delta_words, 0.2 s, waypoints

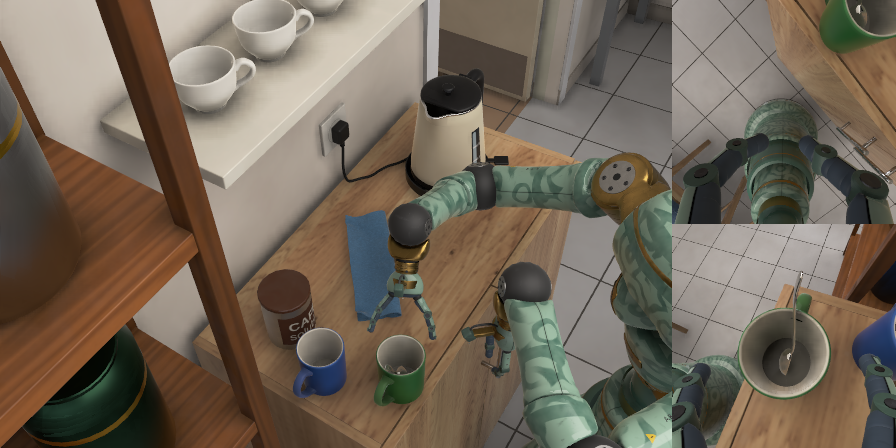R 28 995 676, -12 79 -60, -98 0 20, 83, tips 0 -49 96, 0 49 97. L 157 965 595, -17 98 -3, -18 0 98, 17, tips 0 14 97, 0 -14 97. Camera 1130, -6 74 68, 100 8 0

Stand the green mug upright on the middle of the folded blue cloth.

R left 1 down 11 near 3t500500500i500499499 L right 0 open 1t500500500i500500500
